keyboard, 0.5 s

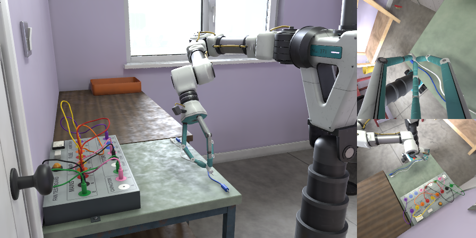R 83 403 864, 23 81 -55, -33 59 73, 10, tips 0 -20 200, 7 0 196, -7 0 196. Base. Camera 474, 0 29 96, 100 1 0

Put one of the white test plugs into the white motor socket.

> a54 r37 w29 i17 q3 j9 z3
